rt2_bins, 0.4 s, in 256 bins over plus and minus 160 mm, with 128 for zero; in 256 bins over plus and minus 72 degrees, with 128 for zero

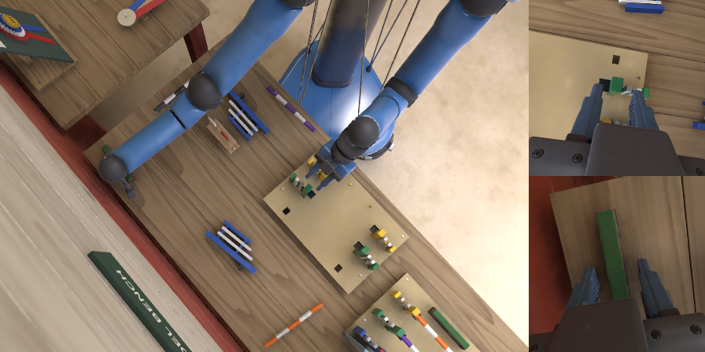R 439 -723 25, -25 -24 -94, -70 72 1, 48. L 487 -126 187, 40 -41 -82, -71 -70 0, 34. Base. Camera 728 -260 1506, -18 -1 -98, -5 100 0

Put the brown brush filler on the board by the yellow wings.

0 127 127 125 127 127 128 252 126 130 136 128 128 128 163 128 128 128
